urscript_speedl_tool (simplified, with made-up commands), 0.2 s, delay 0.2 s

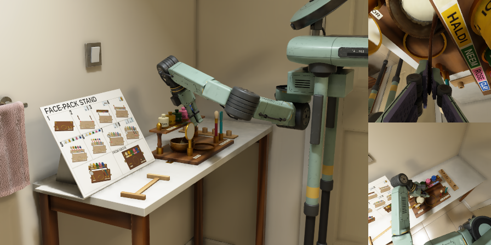R 45 393 1793, 42 88 25, -47 -2 88, 4. Base. Camera 1324, 0 22 98, 100 0 0

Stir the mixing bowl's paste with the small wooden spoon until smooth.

speedl(in_tool([0.036, -0.017, 0.001, 0.16, 0.28, -0.30]), a=5)
rq_move(255)
set_base([0.000, 0.000, 0.00])
